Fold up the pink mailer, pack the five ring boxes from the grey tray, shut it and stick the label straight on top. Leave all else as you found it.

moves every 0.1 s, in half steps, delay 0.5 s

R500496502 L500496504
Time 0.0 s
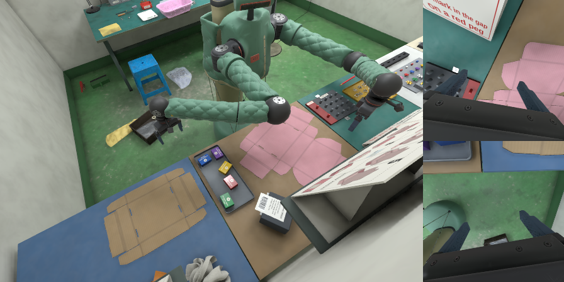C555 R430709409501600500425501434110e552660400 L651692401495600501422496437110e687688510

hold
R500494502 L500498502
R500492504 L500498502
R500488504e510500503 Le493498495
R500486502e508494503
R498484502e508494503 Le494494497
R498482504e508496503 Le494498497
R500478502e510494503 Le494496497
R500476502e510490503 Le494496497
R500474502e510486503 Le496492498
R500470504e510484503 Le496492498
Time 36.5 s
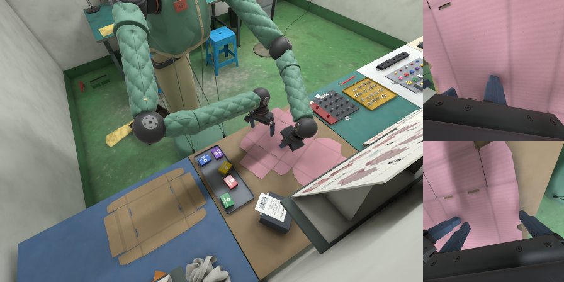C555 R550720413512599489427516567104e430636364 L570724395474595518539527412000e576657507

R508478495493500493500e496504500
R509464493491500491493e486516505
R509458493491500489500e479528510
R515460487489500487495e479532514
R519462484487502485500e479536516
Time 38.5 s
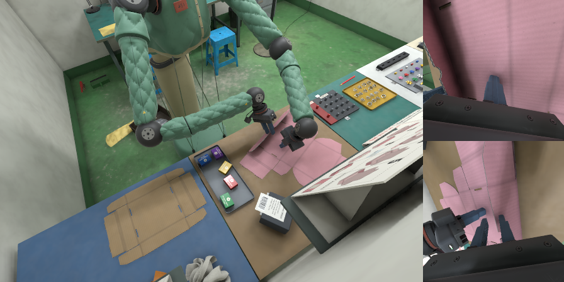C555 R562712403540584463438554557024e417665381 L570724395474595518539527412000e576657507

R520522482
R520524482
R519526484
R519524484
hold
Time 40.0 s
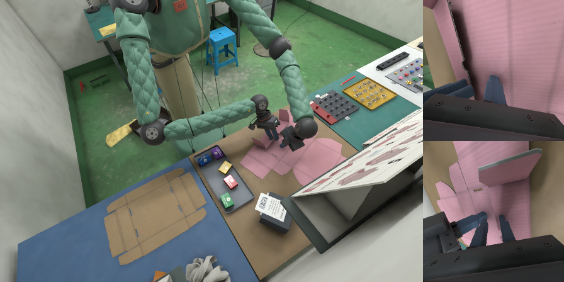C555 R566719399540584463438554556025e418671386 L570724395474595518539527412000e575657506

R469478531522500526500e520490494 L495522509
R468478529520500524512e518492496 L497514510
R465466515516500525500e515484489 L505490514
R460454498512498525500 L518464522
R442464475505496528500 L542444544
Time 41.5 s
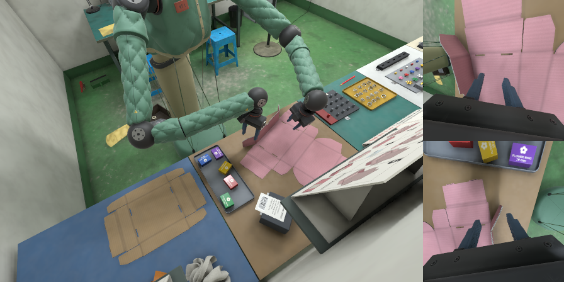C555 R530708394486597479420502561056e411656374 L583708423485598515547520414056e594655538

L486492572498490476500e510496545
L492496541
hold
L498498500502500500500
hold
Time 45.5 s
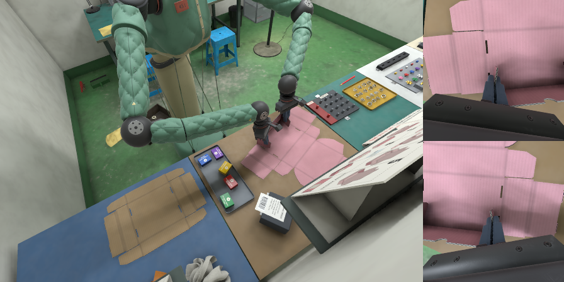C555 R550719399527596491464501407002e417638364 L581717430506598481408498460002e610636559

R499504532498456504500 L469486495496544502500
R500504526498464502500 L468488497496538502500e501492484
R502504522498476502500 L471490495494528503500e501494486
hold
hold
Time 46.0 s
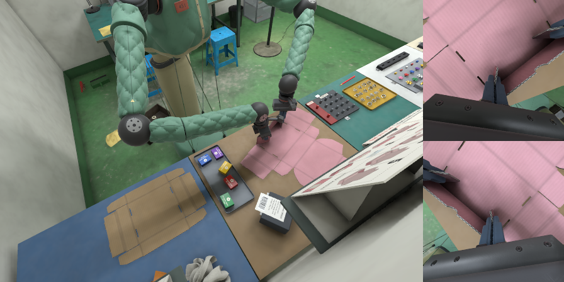C555 R547719406528596506522500402002e417633361 L575717429494598480401498517002e612630558

hold
R514504501500524500500e525510508 L493490491496482504500
R517504488500552500500 L507490487496452504500
R516504474500578500500 L521490490496426502500
R509506471500592500500 L528492495496412502500
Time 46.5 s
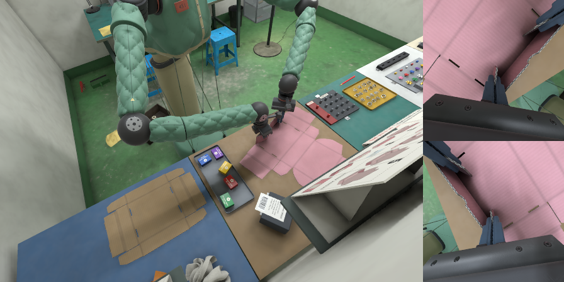C555 R545719408525596511541500409002e418631361 L573717429492598482406498534002e613628557

R501506468500596500500e510538517 L532492503496406502500e486534501
R493506468500592500500e510534517 L531492509496406502500e486532499
R487504471498586498500e508534517 L530492515496412500500e486532499
R484506475498578500534e508532517 L524494518496422500534e486532501
R484506483498556500500 L516494517496444500500
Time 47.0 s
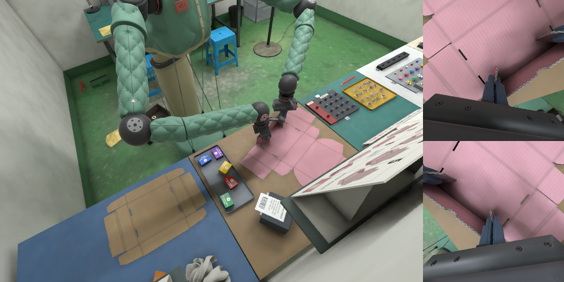C555 R549719403527596499495501400002e418635362 L578717428500598479400498490002e611632559

R489500491498534500500 L509490511498466500500
R494474497498516500500 L503468508
R500442496500506500540 L504442502500496502540
R508432479505498506540 L521434492505502508540
R520444458511494513523 L543446484511504515523e511466469
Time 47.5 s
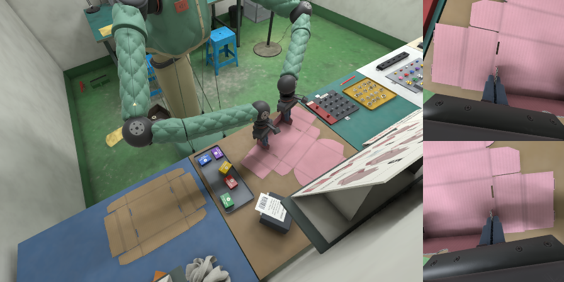C555 R549719396521596484435501424002e417640365 L585716432514598483427498432004e609638560

R533470439518492520500 L562472474518506520500e506472455
R541492426522492522500 L577492467518508524500e499482444
R547508421522494516500 L583510462514508523500e493494442
R545516426517496509500 L581518463508506517500
R537520440510496503500 L564522470501502512500
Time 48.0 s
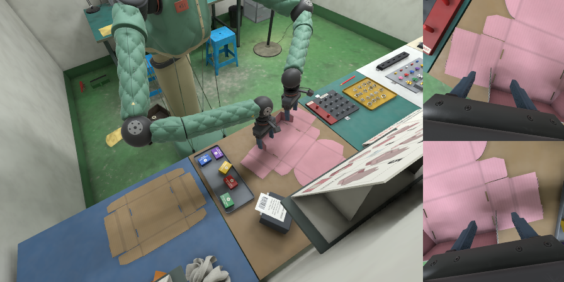C555 R550710392517597484429501430080e417638364 L588706432512598486433497425080e610636561

R528518455506498497500 L548518478497500506500
R514508479e531504509 L523510490
L508502499
R500496500
R498500502500500500500
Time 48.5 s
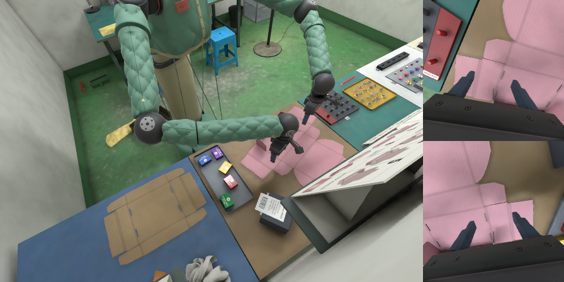C555 R561711372503600502433504426080e432634364 L610708421492600497430492429080e610632549

hold
hold
L498498500
R500496500 L496496500
hold
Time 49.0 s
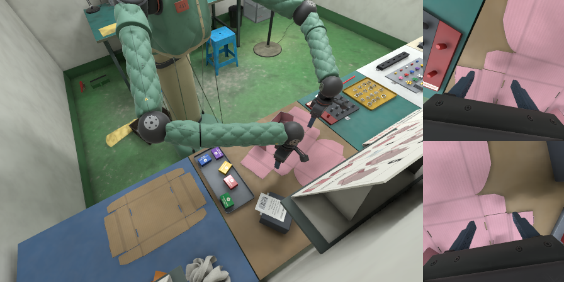C555 R563713369505600503433506426080e434634365 L613710420491600496430491429080e609632548

hold
hold
R500522500500502500500 L502520496500502500500
R502546496 L505542489
R502562496500504500500 L505560486500504500500
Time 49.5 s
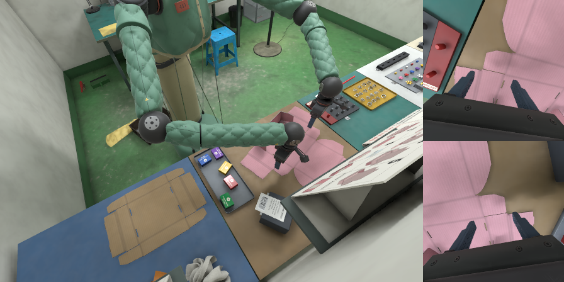C555 R563713369505600504433506426080e434634365 L613710420491600496430491429080e609632547

R504558496 L507558485500504500500e476524456
R502550498 L503548492
R502532500 L500532498
R501514506 L496514500
R503506510 L492504497
R505506514 L489502493
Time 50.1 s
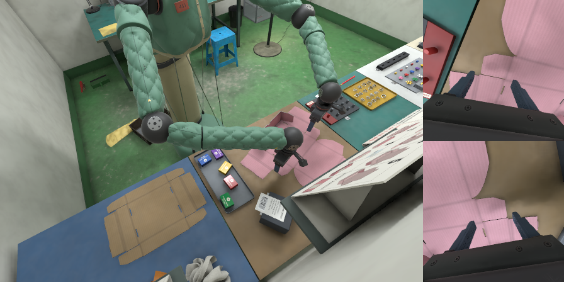C555 R564723368505600504432506427080e436639368 L614719417491599496429491430080e606637543

R510504517502502500500 L487502489
R512504517 L487500487
R510500517 L487498487
R507494513 L489494491
R507488513 L489486493
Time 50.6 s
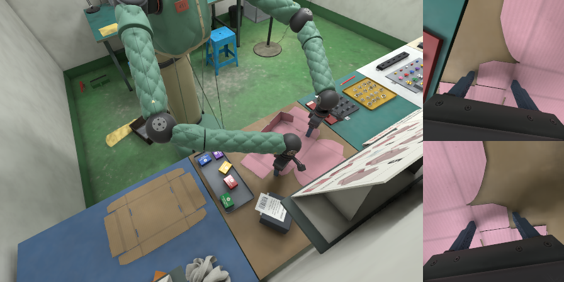C555 R565728367504600503432505427081e437641369 L614725416491600497428491431081e605638541

R507482513 L489480493
R507476515e518494502 L487476493
R509472515 L485472491
R512470517 L485470489
R514470521 L483470486
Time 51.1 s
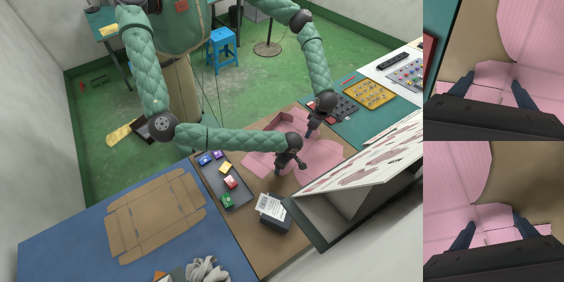C555 R566729369503600502431504428082e439641370 L613725414492600498429493430082e604639539

R514470521 L483470486
R505476510 L491472495
R492486497504498496488 L505484508496502504488e502496498
R478516482505500493500 L518514522494500505500
R472538474507500493480 L525540528493500507480
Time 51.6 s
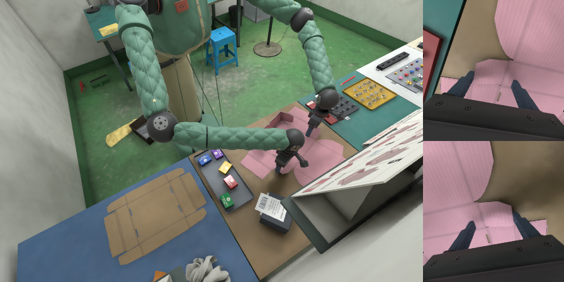C555 R566724369503600502431504428082e439639368 L612720414492600498429493430082e605637539

R476546482508500495500 L518546524493500507500
R489530493504500496496 L507530511494500505496
R501516506504500496500 L496516500496500502500
R507500511504500496496 L491500493496500502496
R509484511505500493500e518500504 L489482491494500505500
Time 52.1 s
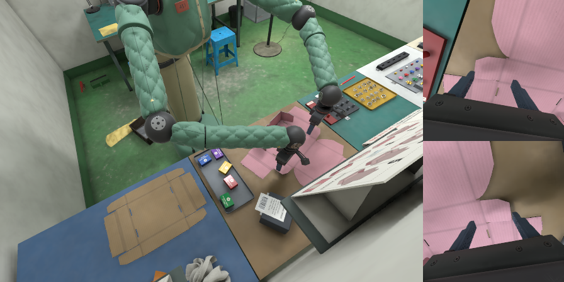C555 R566720369505600504431506428074e437638367 L613717414491599496428491431072e607635541

R509470511505500493495 L489468491493500507495
R511458513509500491500 L487458489491500509500
R514458521511500489495 L483460488487500511494
R516462521515500485500 L483462486485500515500
R518464522516498482495 L480464484484500518496e496508498
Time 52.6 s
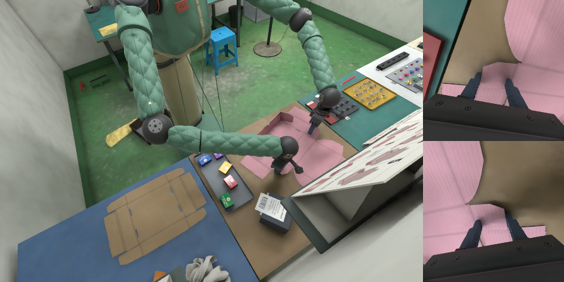C555 R563727367509599509431512428053e433642368 L615724417486599492429485431053e605639545

R518464520518500482500 L480464482482500518500
R522466526518500482496 L476468478481500516496
R523474530517500484500 L472476474481500516500
R527482532515500485500 L471482472483500514500
R529492532513500487500 L469492473487500513500
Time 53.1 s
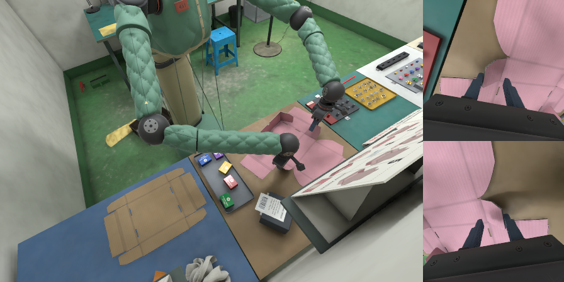C555 R566719369517597516433523430044e431641367 L613716415479596484431474433044e606639548

R529500534511500489500 L467500471489500511500
R527508532509500491500 L471508472489500511500
R525512530509500491500e530522519 L474514476489500509500
R522518526507500493500e532520519 L476520480493500507500
R518522520e534516519 L478520482
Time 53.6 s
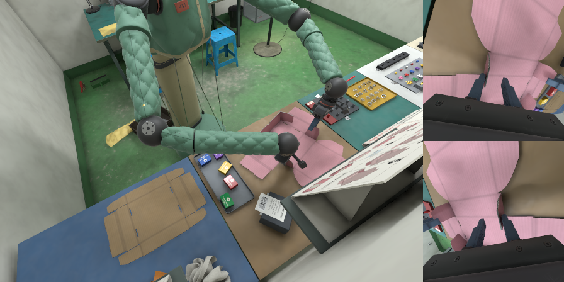C555 R572711376530590530438543435036e428644368 L607710408466589470436454439036e605642550

R514526519 L483524486
R509526515 L487526491
R505524510 L493524495
R502520504 L496520498e488506475
R500516502 L498516500
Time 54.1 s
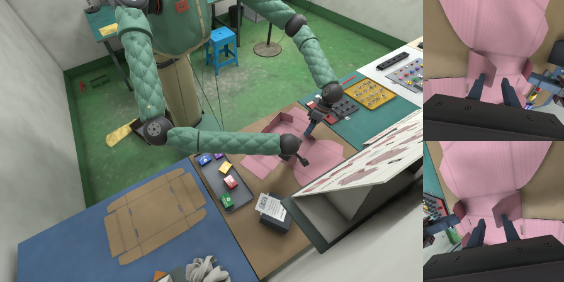C555 R580714384537585538441553439036e433650373 L600713401458582462440443443036e600649546

R500512502 L500512502
hold
R500508502
hold
hold
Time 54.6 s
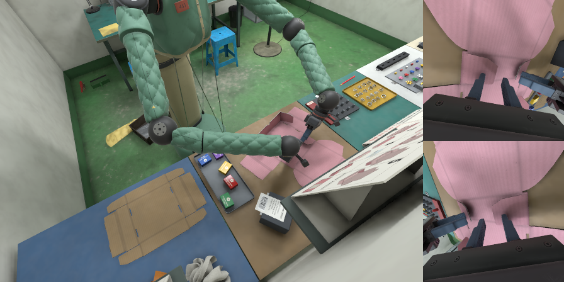C555 R582721386537585538441553439036e435652375 L597720398458582462440443443036e598651543

R496492496496500502500 L498490502504500498500
R491478493493500507500 L500476504507500493500
R485464485485500513500 L505462510515500485500
R479454486478500520500 L514456519522500476500
R470460479472500525500 L521460530528502473500
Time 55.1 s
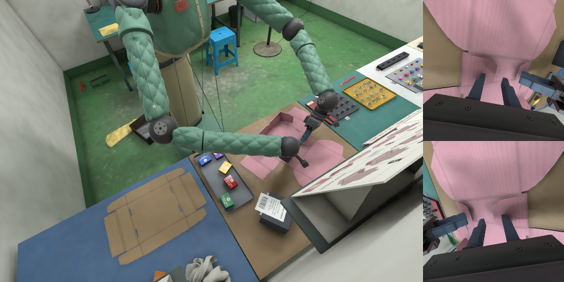C555 R582721386537585538442553439035e435653375 L597721398458582462440443443036e598651543

R467468473470500527500 L527470534530502475494
R469472473474500524500 L524488526527502490500
R474470478478500522514 L517502512527504506500
R468466483480500522500e527464490 L513508509528504516500
R459462490482498524500e523460488 L509508507530506517500
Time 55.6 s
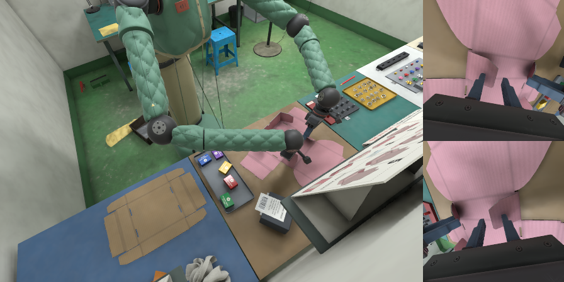C555 R578715382525594525435535432036e436644370 L600713401471592475433462436036e603642541

R441462511494496525500e509472489 L509508509532506517500
R429466535506494526500e497486492 L509504509532506519500
R431474540512494521500 L509504509532506519500
R449484537513494515500 L511506509530506517500
R472492523 L509506509530506517500
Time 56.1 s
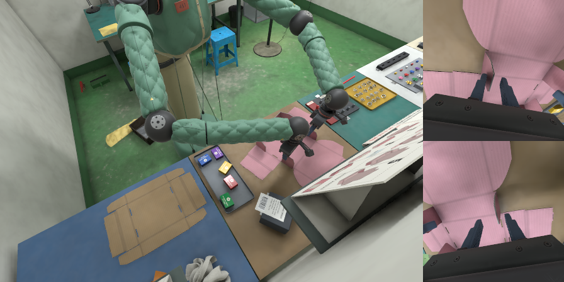C555 R570710376508599507431510428050e439636367 L605713405469595497431475432030e602637532

R489496511504498504500 L509508511530504517486
L499512514523504514500
L492516519515504509500
L492512519508502503500
R500496504
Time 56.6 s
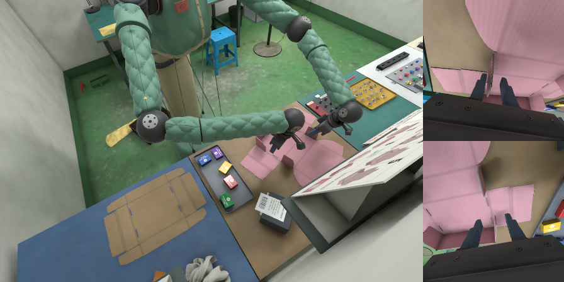C555 R554703383490599512434502425050e433631363 L608716407452584527431484429030e593635510

L499496506500500500500
L498496502500500500484
L496498502
hold
hold
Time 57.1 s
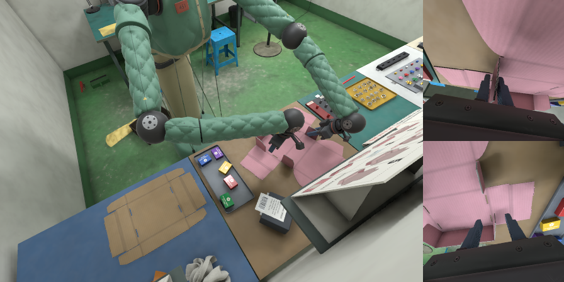C555 R554703383489599512434502425050e434631363 L608720409447576538431488429016e586636500

L499498506498500498500
L499498506491500493500e497494492
L497496506485500485500
L495494509478500478500
L495494509476500474500
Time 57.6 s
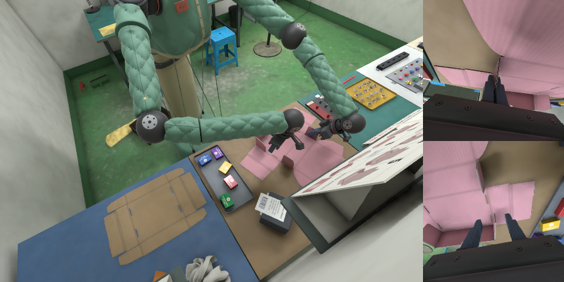C555 R554703383489599513434503425050e434631363 L608719409447576539431488429002e585636500

L493494509473500472500
L491494509471500470500
L491494511471500470500
L493496511471502472500
L493496509471502472500e521498550
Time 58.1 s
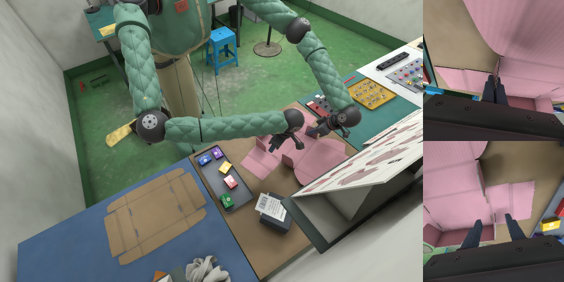C555 R554703383489599512434502425050e434631363 L607718410458586528429488430002e595635514

L493496509471500470500
L491498511471500470500
L491498511471500470500
L491498511471502470500
R500500502 L491498509471502472500
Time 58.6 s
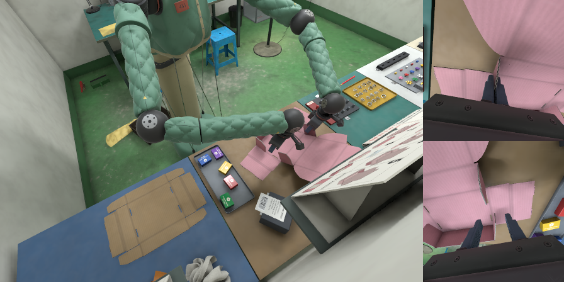C555 R554703383489599513434503425050e434631363 L605717411481598505426490433002e604634533

R511518493 L491500509471500472500e503510534
R519542484500500500485 L491500509473500472500e499514528
R517564486 L493502509473500472500e495522529
R508574495 L493504509476500474500e492526523
R500568502 L496500504484500483500
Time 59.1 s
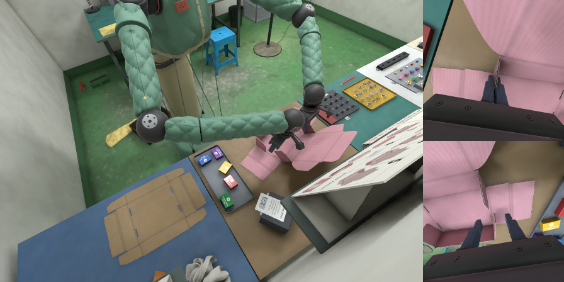C555 R554703383489599513434502425050e434631363 L603717414504599483424492435002e608635545

R499552506498500500475
R503524510
R505508510500500500486
R507498509 L498498502
R505498506
